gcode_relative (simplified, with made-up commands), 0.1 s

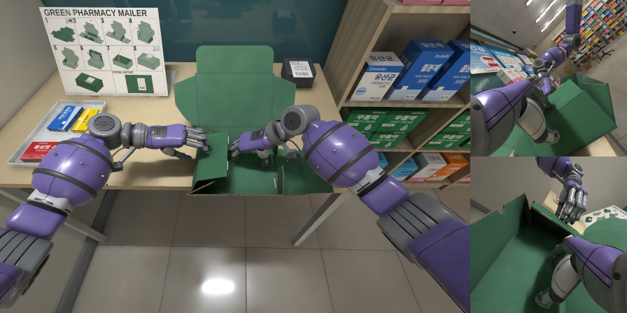R 504 -46 17, 5 0 -100, 21 98 1, 67, tips 15 5 124, 21 87 125, 4 88 125, -13 89 122. L 492 109 77, 14 -54 -83, -2 84 -55, 49, tips 15 -15 125, 21 -81 125, 4 -79 125, -12 -79 122. Base. Head 0 54. Camera 140 0 545, 59 0 -81, 0 -100 0

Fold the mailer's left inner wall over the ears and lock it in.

T1 G91 G1 X0.0 Y0.0 Z0.0 A0.0 B0.0 C0.0 S68.2
T2 G91 G1 X0.0 Y0.0 Z0.0 A0.0 B0.0 C0.0 S50.3
